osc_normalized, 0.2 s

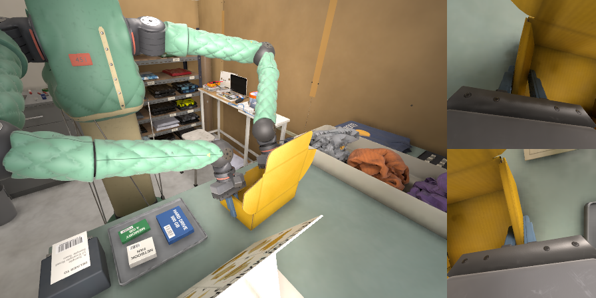R 710 235 20, 40 5 -91, 11 -99 0, 9. L 688 454 36, 45 5 -89, 10 -99 0, 30. Base. Camera 1095 -71 560, -71 47 -51, 55 83 0

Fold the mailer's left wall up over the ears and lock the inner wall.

[0.000, 0.000, 0.000, 0.000, 0.000, 0.000, 0.85, -0.011, 0.038, -0.022, 0.002, 0.005, 0.000, 0.80, 0.000, 0.000, 0.000]
